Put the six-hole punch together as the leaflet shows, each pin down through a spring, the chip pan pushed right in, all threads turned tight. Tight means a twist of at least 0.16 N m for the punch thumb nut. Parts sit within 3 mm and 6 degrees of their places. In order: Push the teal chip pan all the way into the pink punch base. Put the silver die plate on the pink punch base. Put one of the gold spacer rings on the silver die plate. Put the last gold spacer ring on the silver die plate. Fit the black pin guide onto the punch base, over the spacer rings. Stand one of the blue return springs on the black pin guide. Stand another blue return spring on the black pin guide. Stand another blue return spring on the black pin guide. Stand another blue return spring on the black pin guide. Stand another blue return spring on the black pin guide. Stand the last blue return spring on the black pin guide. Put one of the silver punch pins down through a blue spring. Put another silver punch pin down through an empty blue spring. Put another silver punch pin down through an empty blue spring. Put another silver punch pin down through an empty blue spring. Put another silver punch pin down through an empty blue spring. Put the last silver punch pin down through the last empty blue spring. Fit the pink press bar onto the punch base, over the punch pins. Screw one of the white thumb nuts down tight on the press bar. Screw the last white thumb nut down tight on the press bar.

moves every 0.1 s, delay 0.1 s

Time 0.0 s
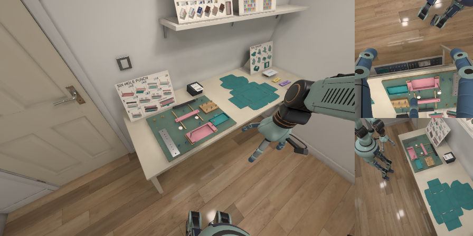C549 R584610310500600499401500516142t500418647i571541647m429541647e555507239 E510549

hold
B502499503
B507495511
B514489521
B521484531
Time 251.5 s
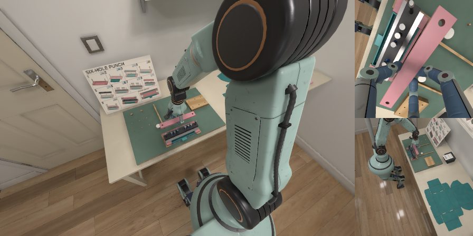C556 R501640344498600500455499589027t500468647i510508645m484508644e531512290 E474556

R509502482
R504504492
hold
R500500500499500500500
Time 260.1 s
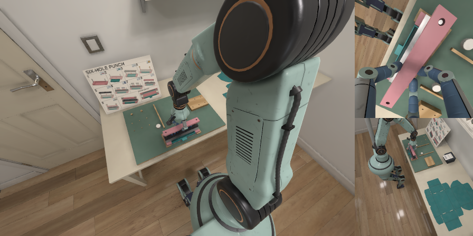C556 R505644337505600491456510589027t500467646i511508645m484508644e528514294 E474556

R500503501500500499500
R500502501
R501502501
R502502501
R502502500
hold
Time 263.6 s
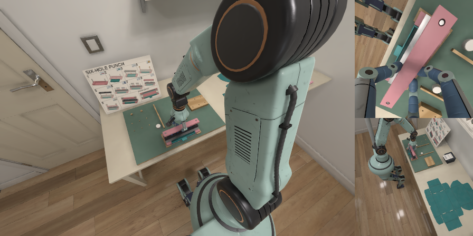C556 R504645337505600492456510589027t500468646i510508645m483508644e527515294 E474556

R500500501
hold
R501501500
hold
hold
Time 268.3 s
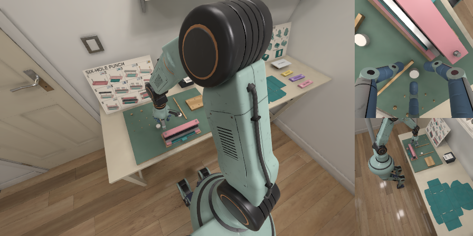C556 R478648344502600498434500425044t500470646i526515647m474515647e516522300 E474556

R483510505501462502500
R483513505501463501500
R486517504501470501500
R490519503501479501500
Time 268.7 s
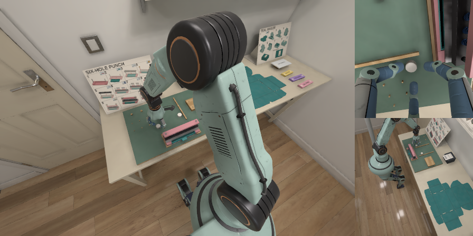C556 R471654346501600499482499402044t500470646i526515647m474515647e510527304 E474556

R495513501500489501500
hold
hold
R500500500501500500500
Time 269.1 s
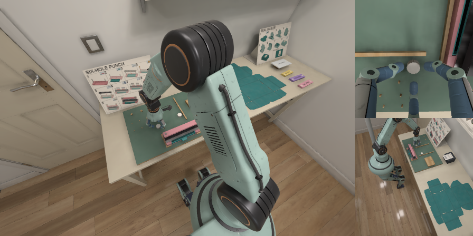C556 R469657346500600499492499400044t500470646i526515647m474515647e509529305 E474556

R500500500
hold
R500501500
R501507501
R501512502
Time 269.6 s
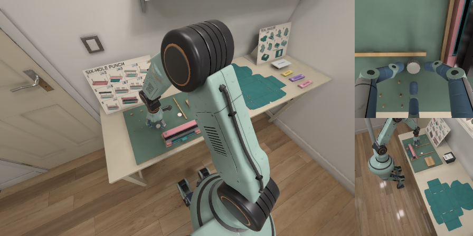C556 R469658346500600500492500400044t500470646i526515647m474515647e508529306 E474556

R500512501
R500511500500500501500
R500506500
hold
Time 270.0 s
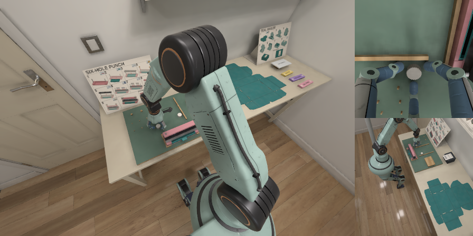C556 R470663347500600500492500400044t500470646i526515647m474515647e507532308 E474556

R500500500
hold
Rt500505500i495498500m505497500
hold
Rt500505500i495498500m505497500
Rt500505500i496497500m505497500
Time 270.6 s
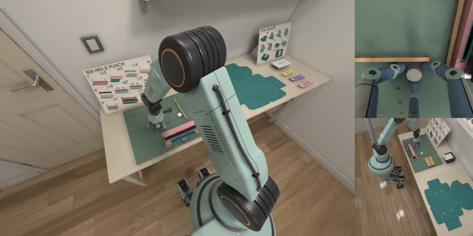C556 R470663347500600500492500400036t500474646i522513647m478513647e507532308 E474556

Rt500505500i496497500m505497500
Rt500505500i496497500m505497500
Rt500505500i495498500m502499499
Rt500503499i495497498m506497497
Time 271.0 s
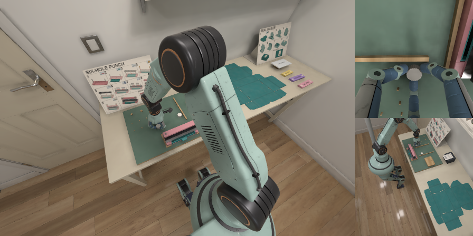C556 R470663347499600500492500400027t500479647i519511647m481510648e507532308 E474556

Rt500508496i488493494m513493493
Rt500514493i482489489m520489489
R500498500t500514493i481490489m520489489
R500488499
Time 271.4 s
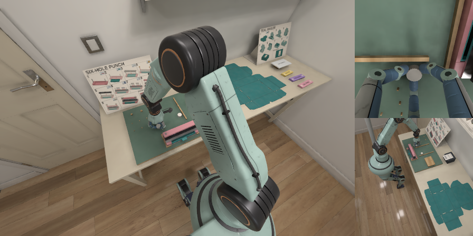C556 R470663347500600500492500400023t500481646i518509646m483509646e507532308 E474556

R501476498500499500500m518490490
R505466493500496500500
R509461486499491500500
R514464478499485500500
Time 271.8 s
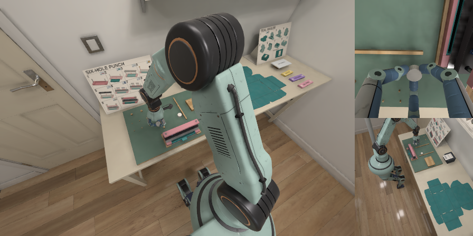C556 R472649344499600500499500400023t500481646i517509646m483509646e513523300 E474556

R519470471500481499500
R523476466500478499500
R523483466500478500500
R519494471499481500500
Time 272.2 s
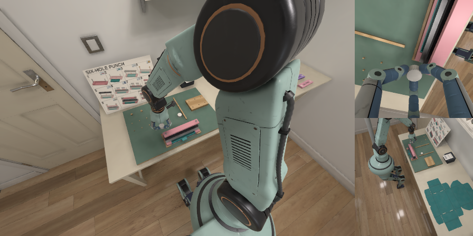C556 R481638330499600500530501405023t500481646i517509646m483509646e524512287 E474556

R513505480499486499500
R506506490
R502502497499498500500
hold
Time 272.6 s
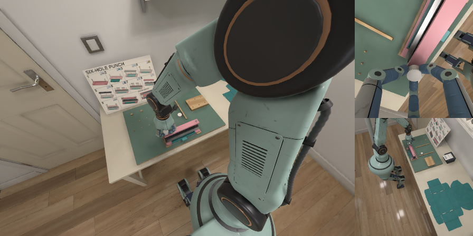C556 R485639324500600499542500409023t500481646i517509646m483509646e526511285 E474556

hold
hold
R499503500501500499500
R499506500
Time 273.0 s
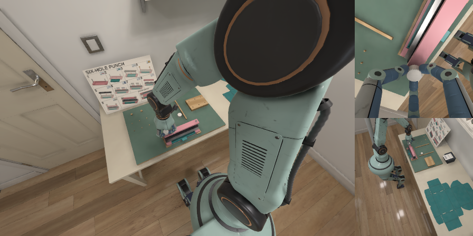C556 R485640324500600500542500409023t500481646i517509646m483509646e526511285 E474556

R499507500
R500505500
R500503499
hold
hold
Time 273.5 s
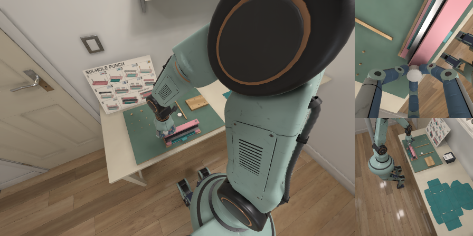C556 R484642324500600500542500409023t500481646i517509646m483509646e524512286 E474556

R501502500500514500500
R501502500500529500500
R500503500500543500500
R500503500500552500500
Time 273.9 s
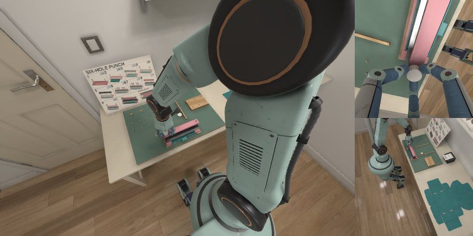C556 R484642324500600500505500400023t500481646i518509646m484509646e525512286 E474556

R501502499500557500500
R501502499499558500500
R500502499499558500500i481492489m517491491
R500502499500558500500
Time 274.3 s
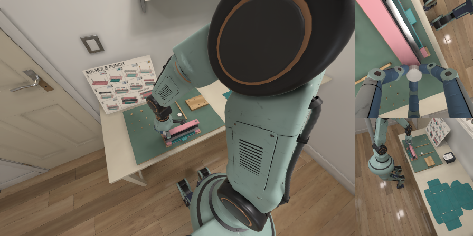C556 R484642324500600500427500431023t500481646i518509646m483509646e525512286 E474556

R500502499500557500500
R500502499499558500500
R500502499499557500500
R500502499500558500500
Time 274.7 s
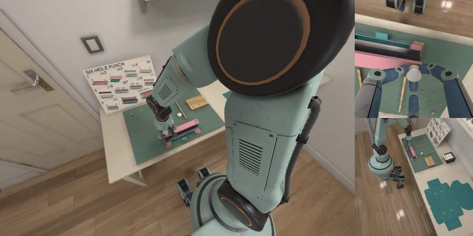C556 R484642324501600500401500510023t500481646i517509646m483509646e524512286 E474556

R500502499500558501500
R499502499499557501500
R499502500499557500500
R499502500500558500500
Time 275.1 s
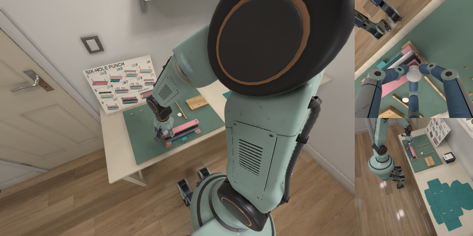C556 R484642324501600500444500583023t500481646i517510646m483509646e524512286 E474556

R499502500500557501500
R499502500500558501500
R499502500500558501500
R499502500500557501500
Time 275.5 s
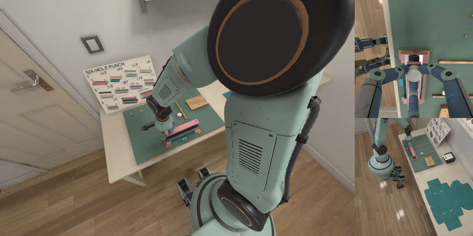C556 R484642324500600500526500597023t500481646i517510646m483509646e524512286 E474556

R500501500500558500500
R500501500500558500500
R500502500500558501500
R500501501500557501500
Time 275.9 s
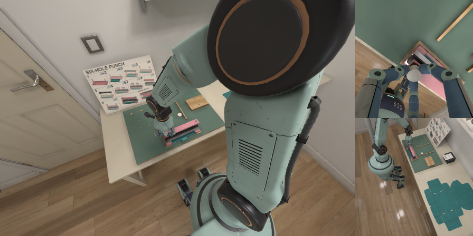C556 R484642324500600500591500542023t500481645i518510646m483509646e525512286 E474556

R500501501500557500500
R500501500500555500500
R500501500500546500500
R501501500500535500500
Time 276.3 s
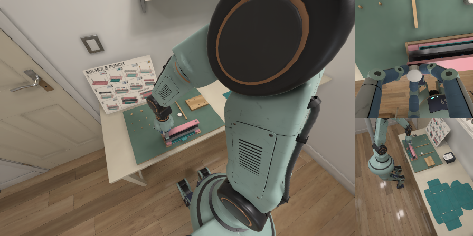C556 R484642324500600500593500464023t500481646i518510646m483509646e524512286 E474556

R501501500500519500500
hold
hold
Rt500510495i485493493m513494494
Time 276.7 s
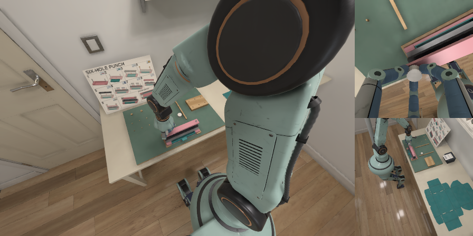C556 R484642324500600500586500449025t500480645i518510646m483510646e525512286 E474556

Rt500503498i495498498m505498498
Rt500499500i501501500m499500500
Rt500497500i503502500m498501500
R500501500501498500500t500497500i503502500m497502500
R500501500501496500500
R500500500500485500500i501501500
R500500500500472499500t500499500m498501500
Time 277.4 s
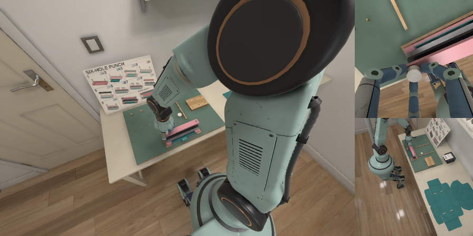C556 R484642324500600501589500454031t500477646i521512646m480511646e524512286 E474556

R500500500500458499500t500498501
R500500500500447500500i501501501m499501501
R500500500500442500500t500498501m499501501
R500499500500441500500
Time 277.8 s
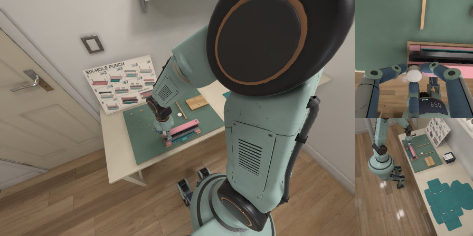C556 R484642324500600500598500520035t500475646i522512646m478512646e524512286 E474556

R500499500500442500500
R500500500500443500500
R500500500500442500500
R500500500500440500500
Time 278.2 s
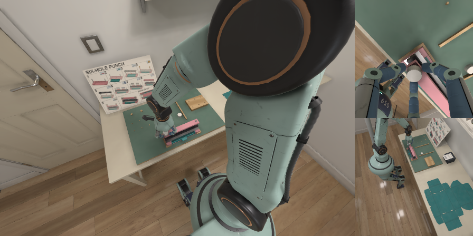C556 R484642324500600500546500589036t500474647i522513647m478513647e525512286 E474556

R500500500500441500500
R500500500500442499500
R500499500500442499500
R500499500500442500500
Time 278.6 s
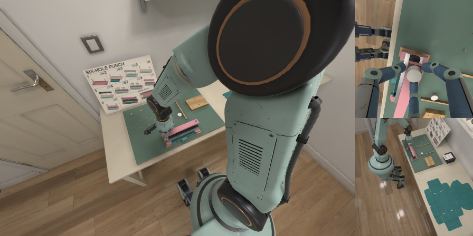C556 R484642324500600500459500591036t500474647i522513647m478513647e524512286 E474556

R500500500500442500500
R500500500500442500500
R500500500500440500500
R500500500500442500500
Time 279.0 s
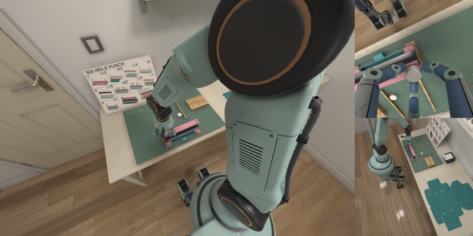C556 R484642324500600500403500526036t500474647i522513647m478513647e525512286 E474556

R500500500500441499500
R500499500501442499500
R500499500501442500500
R500500500500441500500
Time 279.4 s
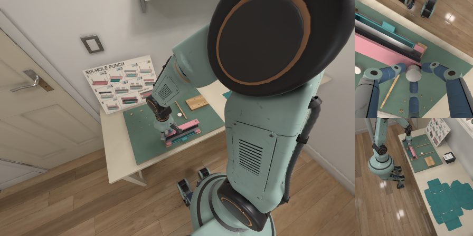C556 R484642324500600500419501441036t500474647i522513647m478513647e525512286 E474556

R500500500500440500500
R500500500500442500500
R500499500500442500500
R500499500500443500500
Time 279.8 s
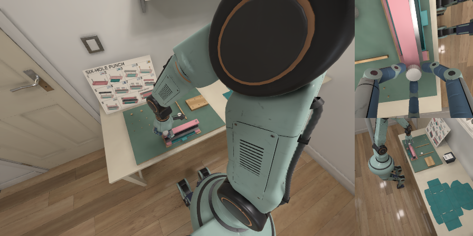C556 R484642324500600500496500400036t500474647i522513647m478513647e525512286 E474556

R500500500501453500500
R500500500501465500500
R500500500500481500500
hold
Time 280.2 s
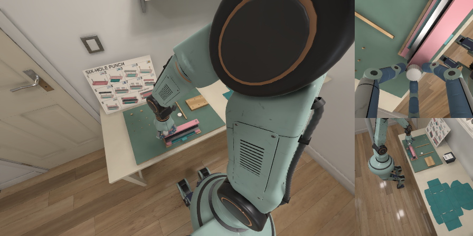C556 R484641324500600500556500417036t500474647i522513647m478513647e525512286 E474556

R500500500500499500500
hold
Rt500505500i495497500m505497500
hold
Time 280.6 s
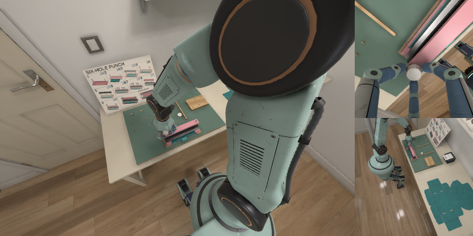C556 R484641324500600500558500419034t500475647i521512647m479512647e525512286 E474556

R500500500500501500500t500505500i495497500m505497500
Rt500501500i499500500m505497500
R500500500500501500500t500502499i497498499m502499499
Rt500508497i490494495m509495495
